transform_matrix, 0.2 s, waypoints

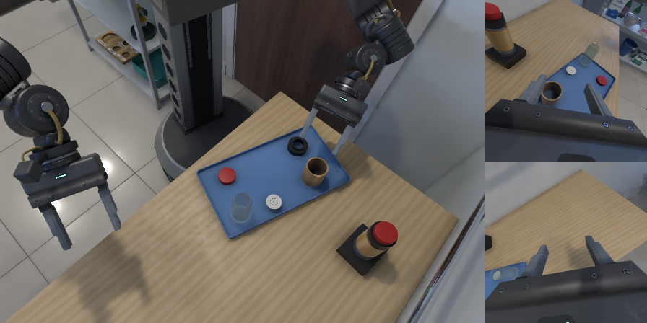R 526 -540 224, 75 -12 -65, -18 -98 -2, 72. L 569 -36 137, 35 -77 -53, -89 -45 6, 74. Base. Camera 795 -454 776, -38 32 -87, 57 82 5
right matrix: 0.638 -0.179 0.749 0.526 -0.131 -0.984 -0.122 -0.540 0.758 -0.020 -0.652 0.224; gripper: 0.072
left matrix: 0.285 -0.892 0.351 0.569 -0.453 -0.448 -0.771 -0.036 0.845 0.060 -0.532 0.137; gripper: 0.074
base: 0.000 0.000 0.000

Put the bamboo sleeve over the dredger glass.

right matrix: 0.635 -0.173 0.753 0.533 -0.114 -0.985 -0.130 -0.543 0.764 -0.004 -0.645 0.221
left matrix: 0.298 -0.859 0.415 0.580 -0.488 -0.511 -0.708 -0.019 0.821 0.008 -0.572 0.112
